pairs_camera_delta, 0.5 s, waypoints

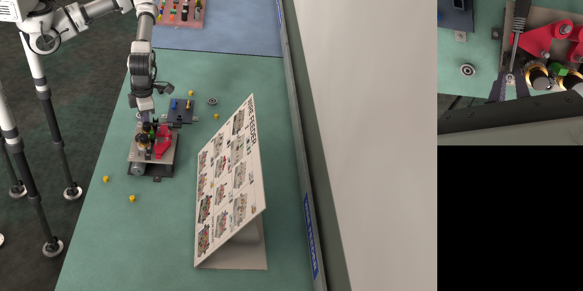R -241 -78 1420, -5 72 70, 34 67 -66, 18. Base. Camera 1016, 7 -72 -69

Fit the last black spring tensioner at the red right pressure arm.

position x=+3 y=-24 z=-23
